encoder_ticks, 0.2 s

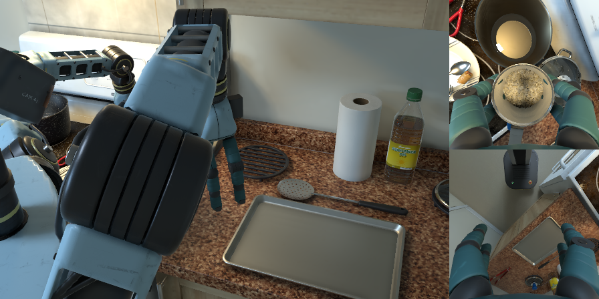R joints 156 4 -116 86 -24 87 153, 347 38 383, 0 0 -100, 0 100 0, 112, tips 19 -66 131, 19 66 131, -19 66 131, -19 -66 131. L joints 32 110 -48 85 -81 64 -7, 356 682 152, 16 23 -96, 97 16 20, 62, tips 19 37 131, 19 -41 131, -19 -40 131, -19 38 131. Torso joints 781. Camera 155 -510 797, 31 79 -54, 92 -39 -4
3818,2096,725,3027,1779,3033,3785,112,19,-66,131,19,66,131,-19,66,131,-19,-66,131,2407,3300,1499,3013,1123,2774,1972,62,19,37,131,19,-41,131,-19,-40,131,-19,38,131,781

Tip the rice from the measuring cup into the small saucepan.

3818,2096,725,3027,1779,3033,3785,112,19,-66,131,19,66,131,-19,66,131,-19,-66,131,2396,3279,1519,2976,1119,2785,2053,47,19,26,129,19,-24,129,-19,-23,129,-19,21,128,781
